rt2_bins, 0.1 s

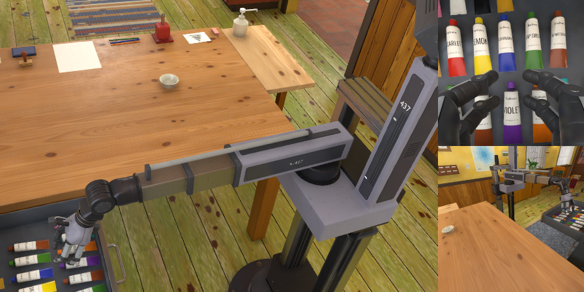R 887 14 877, 50 -3 -87, -5 -100 0, 28, tips 18 -22 147, 18 22 147, -18 22 147, -18 -22 147. Camera 852 834 2030, -33 -66 -68, -92 37 10

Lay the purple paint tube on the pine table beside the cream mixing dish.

0 128 128 123 128 141 128 197 128 128 128 128 128 128 128 128 128 128 128 128
